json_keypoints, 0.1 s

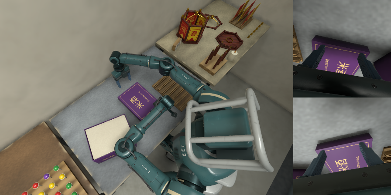R 582 -276 94, -24 9 -97, -37 -93 0, 80. L 307 -169 92, 24 -9 -97, 37 93 0, 80. Base. Camera 235 230 1008, 16 -45 -88, -91 -40 4
{"right": {"points": [610.9, -287.2, 209.9, 600.1, -229.2, 94.0, 563.4, -322.5, 94.1]}, "left": {"points": [278.0, -157.3, 207.8, 325.3, -122.3, 92.0, 288.5, -214.8, 91.8]}, "base": [0.0, 0.0, 0.000]}

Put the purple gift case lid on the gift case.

{"right": {"points": [608.9, -286.2, 179.5, 598.1, -228.1, 63.6, 561.4, -321.4, 63.6]}, "left": {"points": [279.2, -156.3, 177.7, 326.5, -121.3, 61.9, 289.8, -213.8, 61.7]}, "base": [-0.1, 0.2, 0.000]}
